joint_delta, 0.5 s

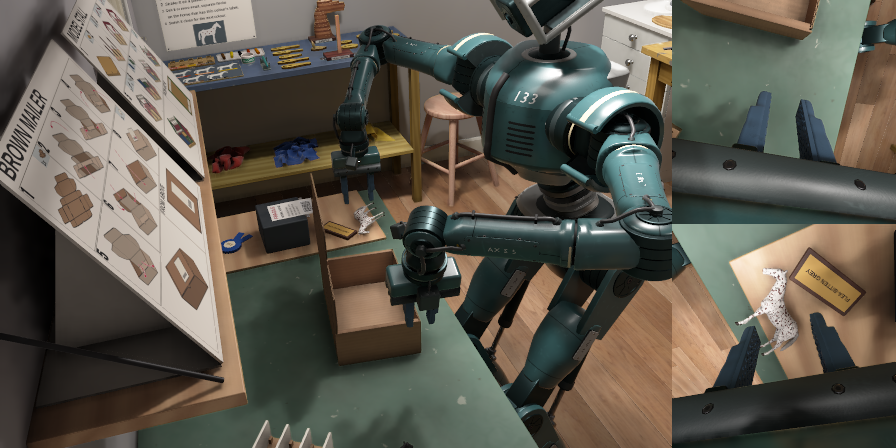R joints 102 72 -117 129 83 -76 -19, 335 -287 95, 0 0 -100, 97 -25 0, 50. L joints 91 60 -92 100 103 -82 -65, 453 257 160, -6 -25 -97, -97 24 0, 26. Torso joints 371. Base. Camera 850 1035 884, -28 -81 -52, -93 37 -9

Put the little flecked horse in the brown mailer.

R480534491518469510297500 B500500500
